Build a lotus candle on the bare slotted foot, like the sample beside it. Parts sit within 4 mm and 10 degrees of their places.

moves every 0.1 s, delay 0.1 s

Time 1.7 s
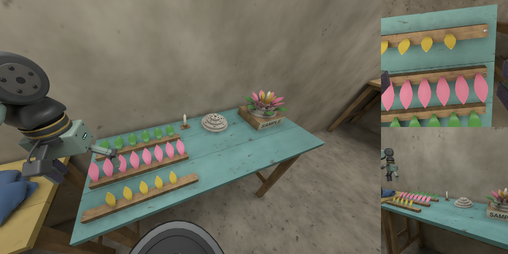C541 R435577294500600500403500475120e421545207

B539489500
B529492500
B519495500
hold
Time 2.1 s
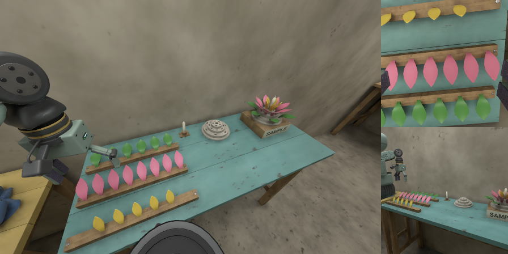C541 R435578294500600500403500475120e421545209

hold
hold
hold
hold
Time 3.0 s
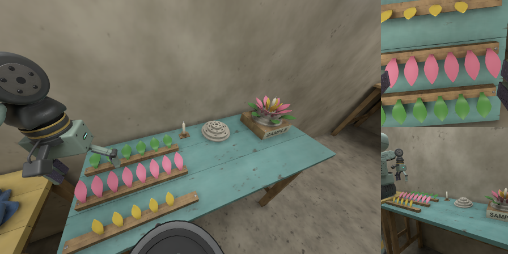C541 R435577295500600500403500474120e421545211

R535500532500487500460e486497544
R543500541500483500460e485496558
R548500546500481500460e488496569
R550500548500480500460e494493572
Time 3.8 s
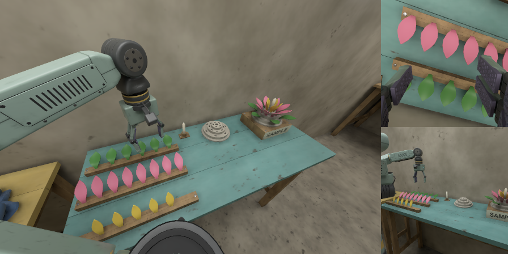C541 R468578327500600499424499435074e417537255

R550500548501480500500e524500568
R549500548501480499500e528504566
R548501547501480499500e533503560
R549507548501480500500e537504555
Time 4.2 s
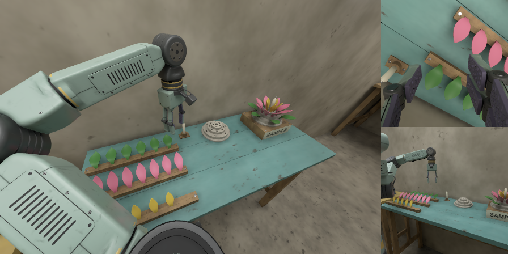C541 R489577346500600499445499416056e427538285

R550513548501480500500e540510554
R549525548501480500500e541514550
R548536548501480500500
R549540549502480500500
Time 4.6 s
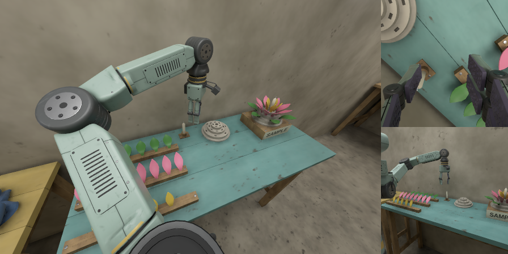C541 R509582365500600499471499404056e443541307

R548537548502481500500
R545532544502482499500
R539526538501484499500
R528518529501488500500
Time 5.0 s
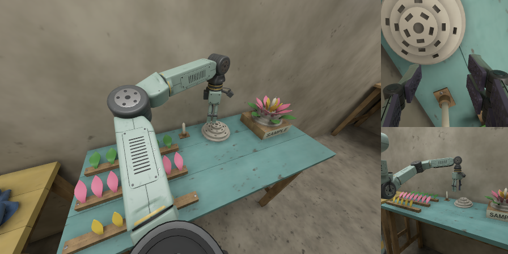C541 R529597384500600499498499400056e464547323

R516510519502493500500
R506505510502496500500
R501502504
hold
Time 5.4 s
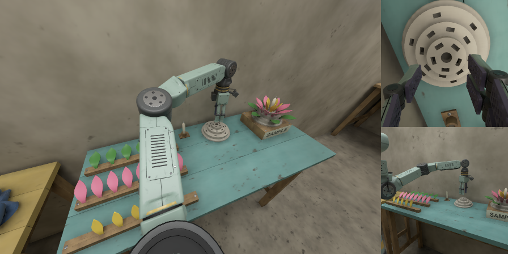C541 R538602393500600500510500401056e475551328

hold
R501508498500500499524
R503515496
R503520496
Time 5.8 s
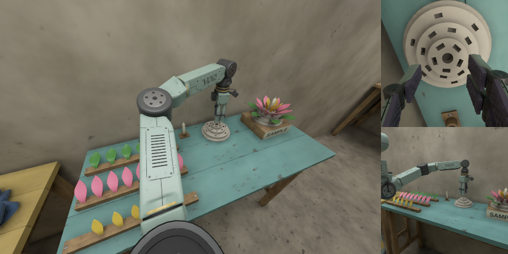C541 R538603393500600500511500401056e475551328

R501518498
R500516500
R499515500
R500513500
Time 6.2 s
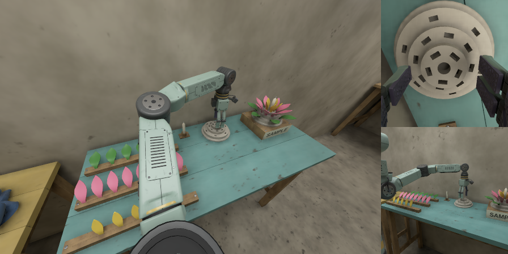C541 R539611392500600500511500401080e474554329

R500512500
R500509500
R500506500
R500503500
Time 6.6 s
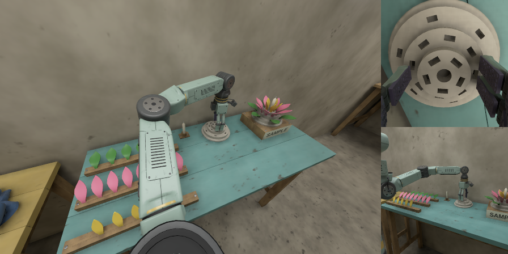C541 R539616392500600500511500401080e473557330

hold
hold
hold
R500500500500500500472
hold
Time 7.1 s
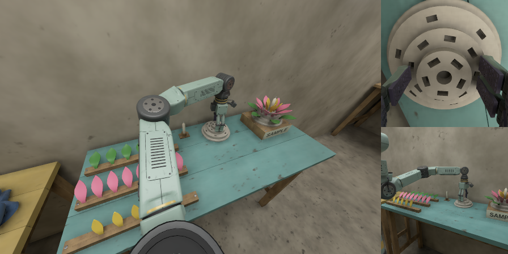C541 R539616392500600500511500401080e473557330

hold
hold
hold
hold
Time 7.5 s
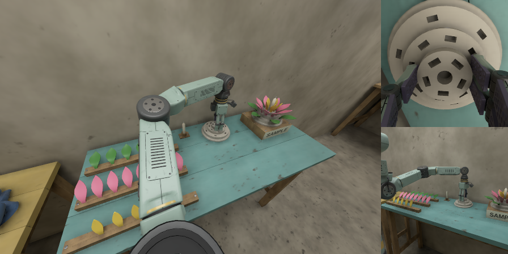C541 R539616392500600500511500401061e473557330

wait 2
R500500499
R501500497
R502500495
R503500491
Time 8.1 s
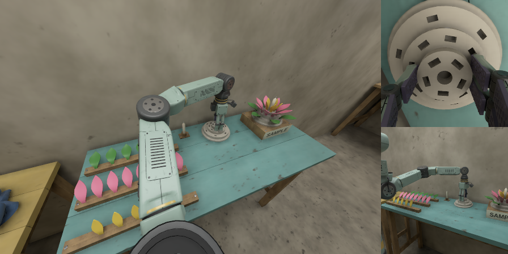C541 R539616392500600500511500401061e473557329

R504500488
R505499486499501500500
R507499484
R507499484
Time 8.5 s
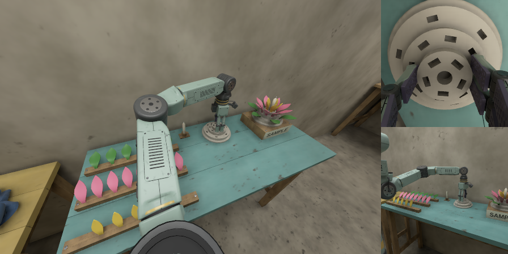C541 R539616389500600501511501401061e471556329

R507499486
R505499489
R504500492
hold
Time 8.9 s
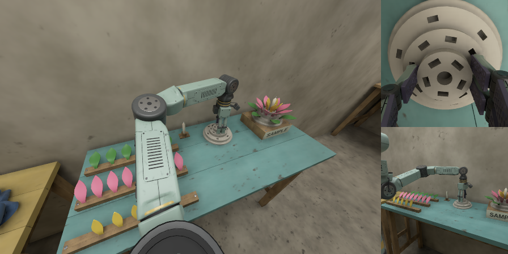C541 R541616385500600501510501401061e470555328

hold
hold
R500500500500500500500
hold
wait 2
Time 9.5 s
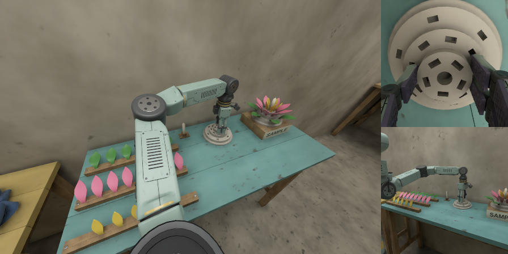C541 R541617385500600501510501401061e470555328

R500500500
hold
hold
hold
R500500500500500500513
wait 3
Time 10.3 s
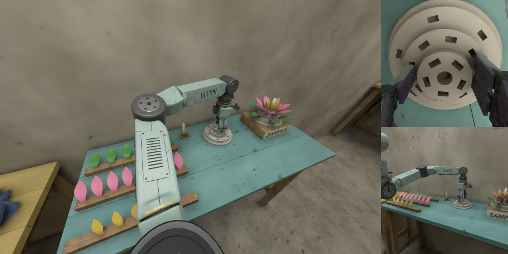C541 R541616385500600501510501401072e470555328

hold
R500497499
R501493497
R502484497
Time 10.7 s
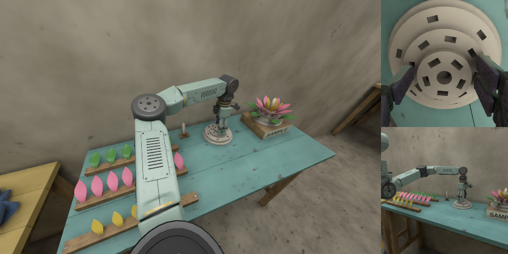C541 R541616385500600501510501401074e470555328

R502475499499500500500
R496468499499503500500
R488467496500506500482
R474473492500513501500
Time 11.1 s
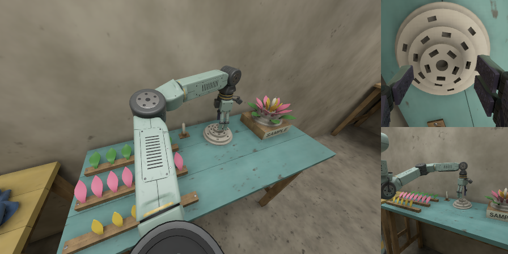C541 R540605384500600500508500400074e471551327

R460482487500522502500
R446491484500529504500
R437496481501533504500
R434499480501535504500
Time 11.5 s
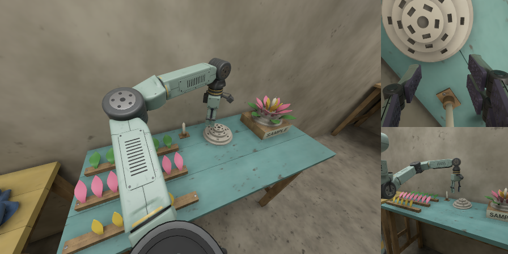C541 R523599378497600502476501403056e459547321

R433501480501536504500
R435501480501535504500
R434500480501535503500
R438503481502533503500
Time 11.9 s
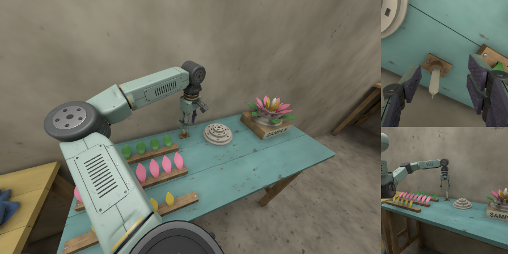C541 R496599370494600507432501427056e437549306

R441510482502532502500
R454516486502526502500
R470519491501517501500
R484518495500509501500
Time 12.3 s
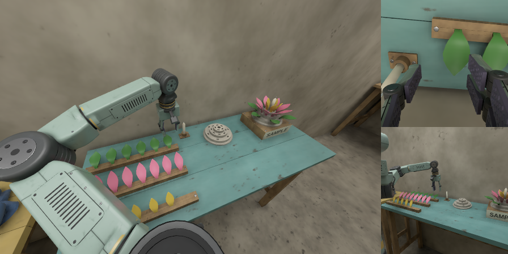C541 R474603363495599513408501460056e421556289

R494513498
R499506500
hold
hold
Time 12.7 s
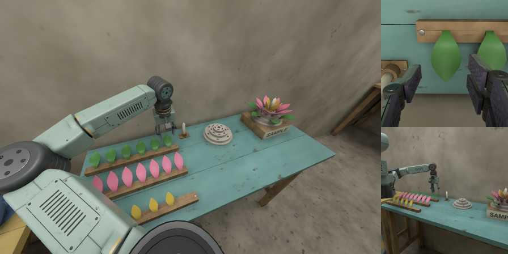C541 R471607362495599513407500464056e418560285

R500501500
R499507499
R497512499
R497516499500501500500
R499516500
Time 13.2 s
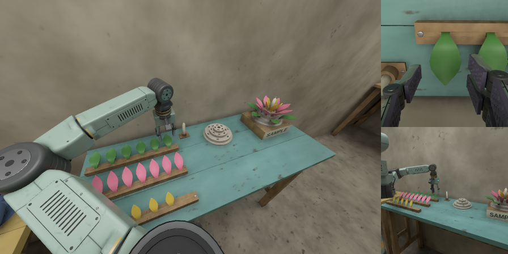C541 R471610362495599513407500464056e418561285

R500516500
R500514500
R500511500
R500507500
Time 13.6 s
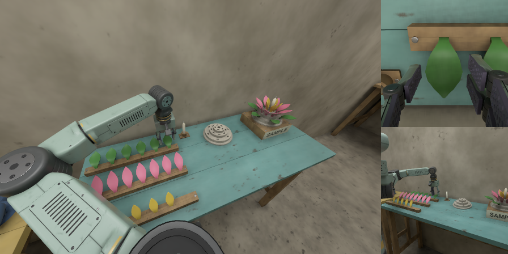C541 R471616362495599513406500465056e417564285

hold
hold
hold
R500500500500500500487
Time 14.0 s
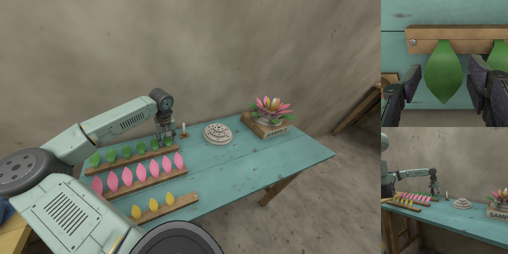C541 R471618362495599513406500465056e417565285

hold
hold
hold
hold
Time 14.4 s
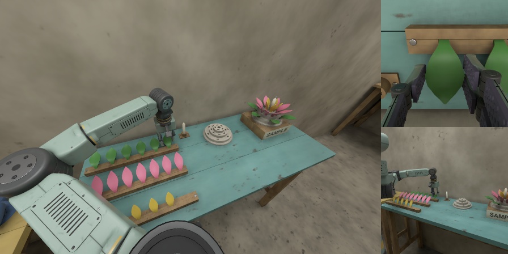C541 R471618362495599513406500465044e417565285

hold
R500497500
R500493500
R500483500
R500472500
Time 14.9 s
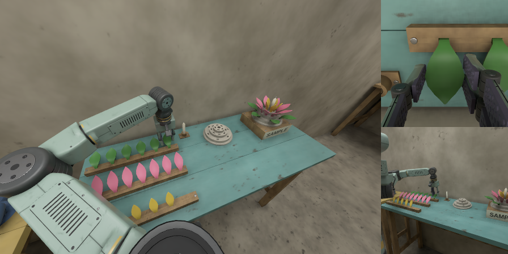C541 R471616362495599513406500465044e417564285

R503464502
R510463505500502500500
R522468513500505501500
R536477522501508501500
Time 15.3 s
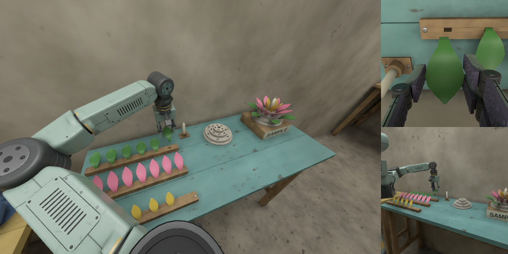C541 R473602364496599513406500467044e419558286

R547487529501510500500
R554496533501511500500
R558499535501512500500
R560500536501513500500
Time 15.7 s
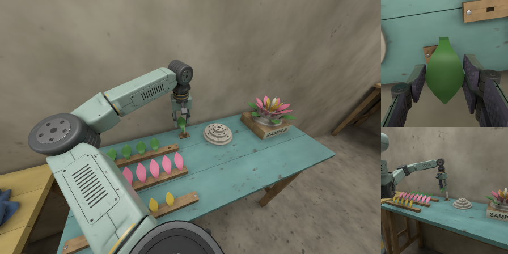C541 R493597376497599514402500480044e430554301

R558500535501513500500
R559501535502513500500
R559501536502512500500
R558501536502512500500
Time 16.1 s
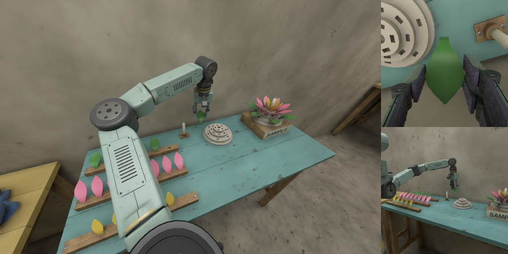C541 R517597390499599515400499499044e450554319

R556504534502512500500
R553511532502512500500
R542518526501509500500
R528523518501506499500
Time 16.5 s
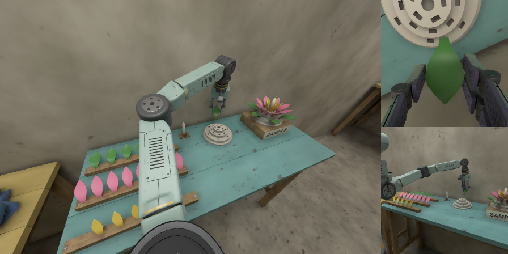C541 R539600404502599516401499515044e474556330

R515522511
R506516505
R501509501501501500500
R499504500
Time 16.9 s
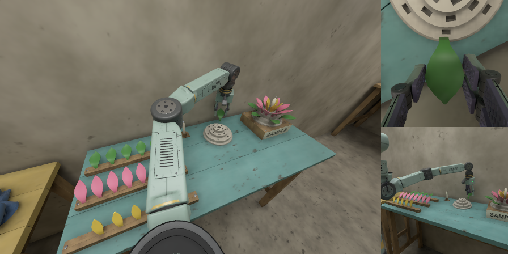C541 R545607408503599516402500519044e482560333

hold
hold
hold
R499505500500500501500
R498509500499500502500
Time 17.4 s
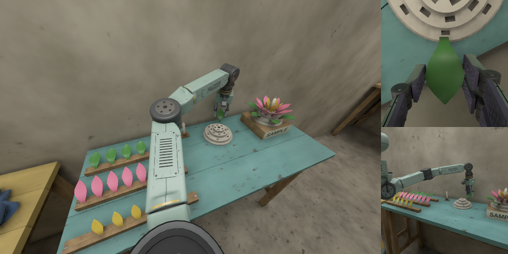C541 R545608408503599517402500520044e482561333

R499512500
R500510500
R500508499
R500506500
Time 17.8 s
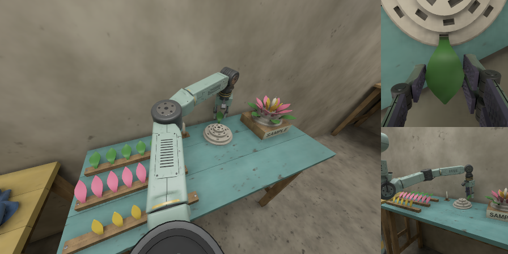C541 R545612408501599516402498520044e482563333

R500505500
R500505500
hold
hold
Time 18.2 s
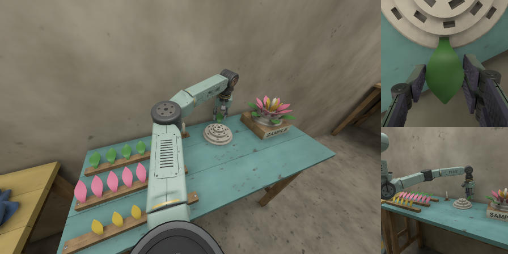C541 R545614408501599516402498520044e482564333

hold
R500503500
R500506500
R500507500
R500504500
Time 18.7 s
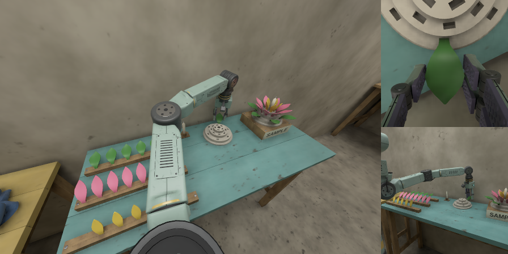C541 R545615408501599516402498520044e481564333

R500502500
R500501500500500500508
hold
hold
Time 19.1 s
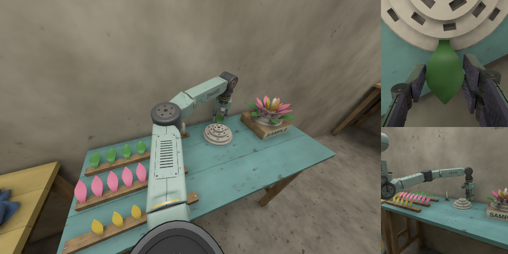C541 R545617408501599516402498520044e481565333

hold
hold
R500495500
R500489500
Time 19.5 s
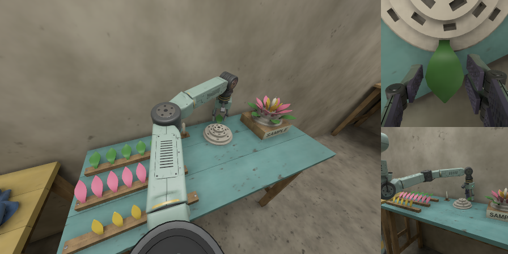C541 R545617408501599516402498520052e481565333

R500478500
R499470499
R495466496500499500500
R488467493500498500504
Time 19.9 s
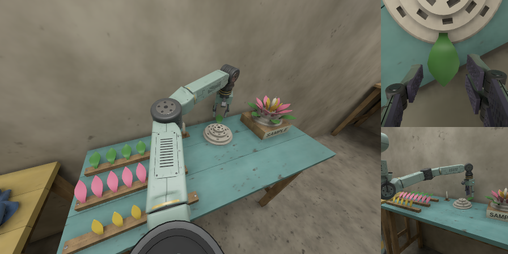C541 R544607407501599516402498520052e482561333

R476474487500495500500
R464483481500493500500
R454493475500492500500
R448498471500491500500
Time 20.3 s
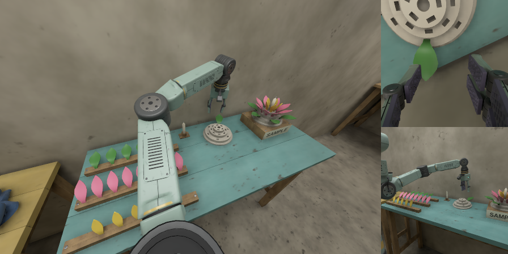C541 R533597401500599517401498512056e473555329

R446500469500490499500
R446500469500490499500e446500470
R444500468500490500500e448502467
R445501469500490500500
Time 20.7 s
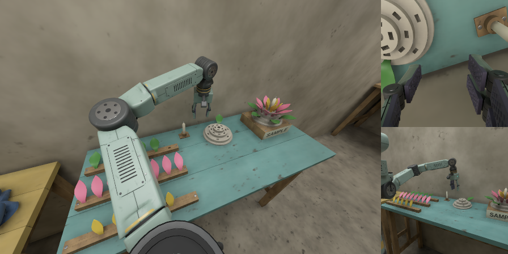C541 R512597388499598518400499499056e450553318

R444501469500490500500
R445501469500490500500
R445501468500490500500
R445500469500490500500
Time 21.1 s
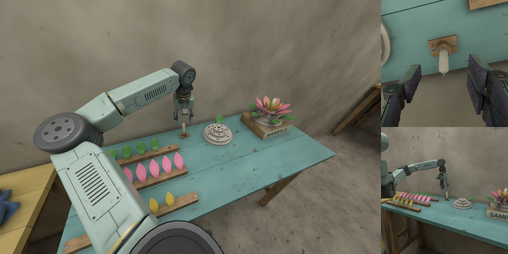C541 R489597375496598519401499485056e431554302

R444500469500490500500
R447501470500491500500
R451506472500491500500
R457511476500492500500
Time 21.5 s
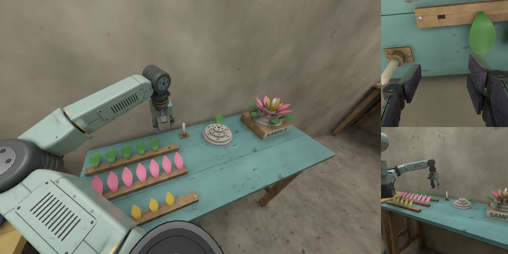C541 R467598363494598520404500471056e418556283

R470521483500495500500
R481529489500497500500
R492533495
R498531499
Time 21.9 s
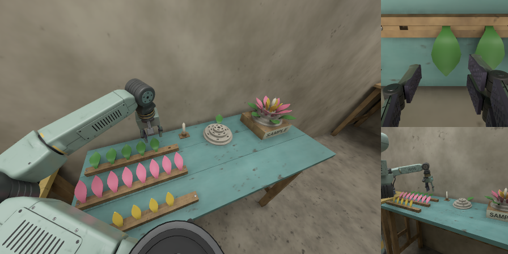C541 R456607356493598520406500465056e412561270

R500526500
R500519500
R500513500
R500508500
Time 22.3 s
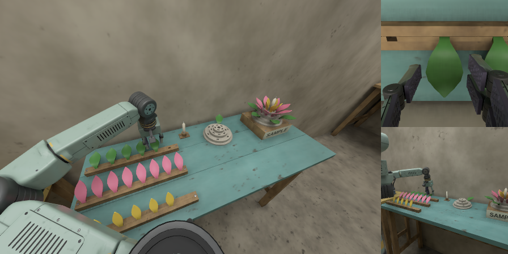C541 R456617356493598520406500465056e411566269

R500504500
hold
hold
hold
R500500500500499500486
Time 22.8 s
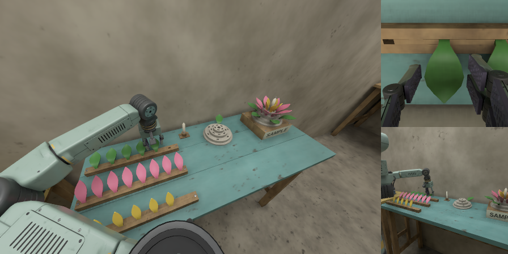C541 R455618356493598520406500465056e410567269

hold
hold
hold
hold
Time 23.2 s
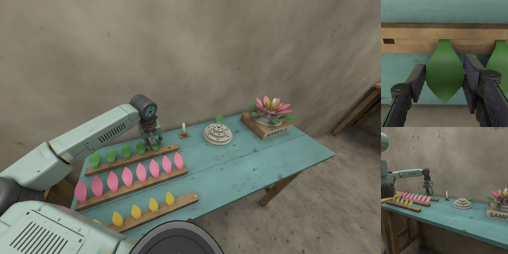C541 R455618356493598520407500464044e410567269

hold
R500497500
R500491500
R500481500
R500470500
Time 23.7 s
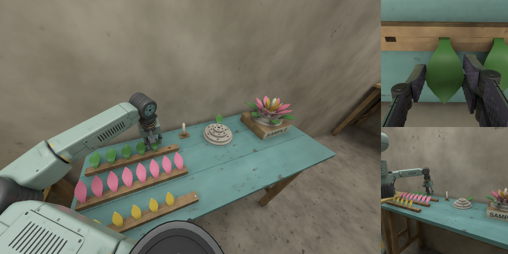C541 R455616356493598520407500464044e411566269

R503461502
R508458505500499500500
R518465512500496500500
R531476520500493500500
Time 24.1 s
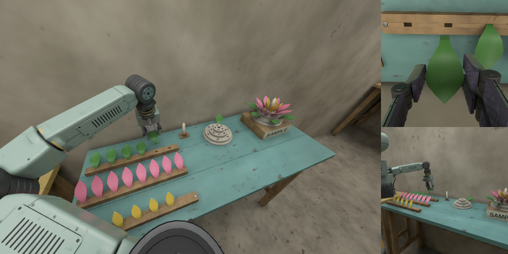C541 R458600358492598520407500463044e412559271

R542487527500492501500
R550494533501490501500
R553499534501489501500
R554500534501489500500e539493551
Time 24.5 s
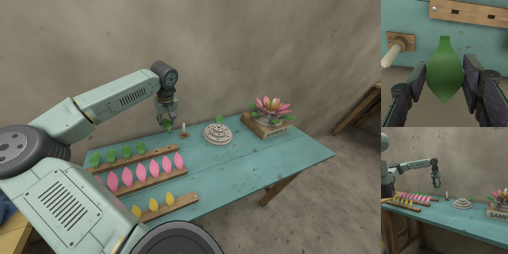C541 R475595369489598519413499451044e422551287

R554501535501489500500
R554501536501488500500
R554500535502488501500
R555500535502489501500
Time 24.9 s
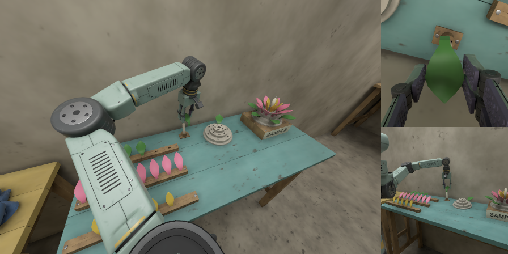C541 R497595383486598517422499438044e440548308

R553503534502490500500
R547509531501490500500
R536518524501492500500
R524527516501495500500
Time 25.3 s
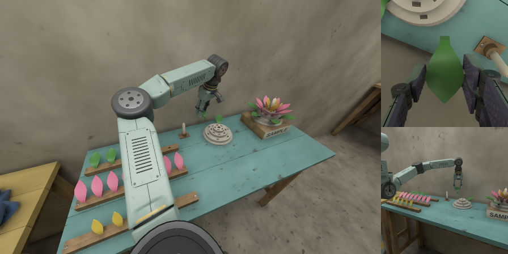C541 R518597397482597515432499427044e463548323

R513531509
R504529504501499500500
R500521501
R499514500
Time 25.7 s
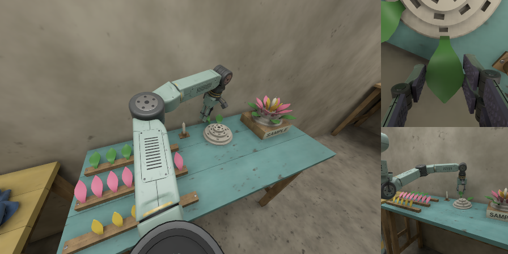C541 R523608400481597515435499424044e470554328

R500507500
hold
hold
hold
R501502500499500499500
